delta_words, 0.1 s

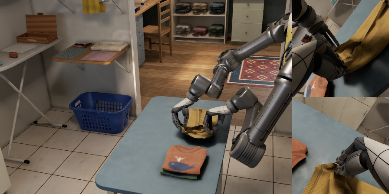R 129 842 1429, 7 96 -25, -95 15 28, 0, tips 16 39 136, 26 54 135, 10 57 137, -11 52 131. L 263 841 1383, -25 96 -14, 88 16 -44, 0, tips 17 -43 135, 26 -55 136, 8 -56 135, -11 -51 132. Base. Camera 1703, -2 42 91, 100 5 0

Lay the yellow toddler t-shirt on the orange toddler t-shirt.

R left 1 up 1 near 2 tipnear 1 close 1t506543478i494481490m495483491r500500500 L left 1 near 1 tipnear 1 tipleft 1t506461479i493524488m498511494r500500500
